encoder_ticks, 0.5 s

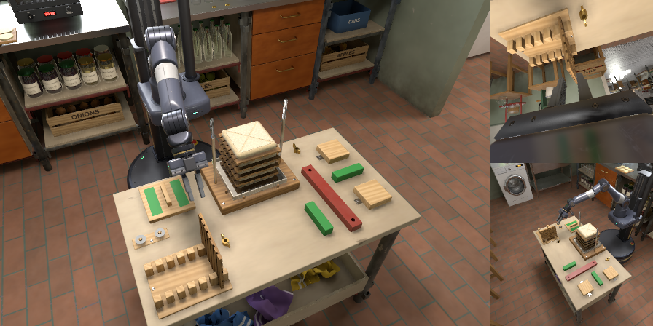R joints 11 55 48 12 34 -19, 810 -113 222, 70 -2 -71, 0 100 -3, 23. Torso joints 413. Base. Camera 1510 -292 1055, -64 31 -70, 42 91 1
2168,2669,2593,2181,2429,1836,23,413,0,0,2048

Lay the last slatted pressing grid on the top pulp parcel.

2174,2702,2564,2204,2430,1829,23,413,0,0,2048
